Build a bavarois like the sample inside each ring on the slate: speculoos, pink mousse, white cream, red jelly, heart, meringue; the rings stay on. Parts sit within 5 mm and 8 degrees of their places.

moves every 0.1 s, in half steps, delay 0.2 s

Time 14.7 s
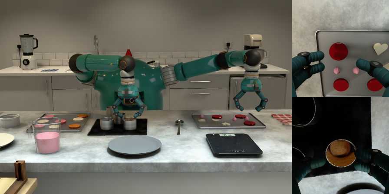C512 R477601607500600499599500486049t500465633i512532632m488532631e417547651 L614598618500600500400500503054t500536633i512465634m488465634e601549691

R442484508502514499500
R418488511500524500500e421480513
R403494511500532500500t500499501
R400496514500540500500
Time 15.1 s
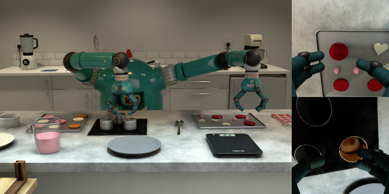C512 R469597609500600500598500480053t500465633i512535635m488535634e410545652 L614598618500600500400500503054t500536633i512465634m488465634e601549691

R397500513503544500500
R395500514503544500500e415490535
R395502514500544500500
R398502515500544500500
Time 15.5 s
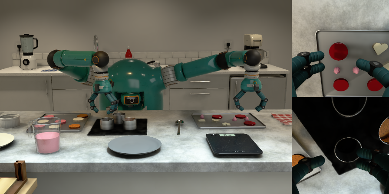C512 R446597612500600500587500451053t500464634i512535635m488535634e390542657 L614597618500600500400500503054t500536633i512465634m488465634e601549691

R401508513503544500500
R409514510501544502500
R428526509501544502500e454502535
R450534508500542500500e468504525
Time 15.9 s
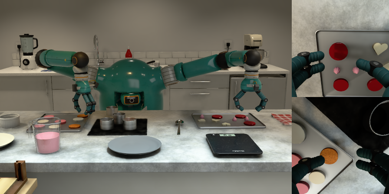C512 R425598615500600500566500425053t500464634i512535635m488535634e373542666 L614598618500600500400500503054t500536633i512465634m488465634e601549691

R476530504500536500500
R491526501500528500500
R499514498500516500500
hold
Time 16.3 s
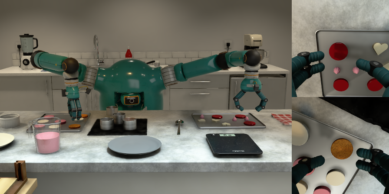C512 R415605616500600500540500408053t500464634i512535635m488535634e365544671 L614597618500600500400500503054t500536633i512465634m488465634e601549691

hold
hold
R503514498
R505528497
R503536498
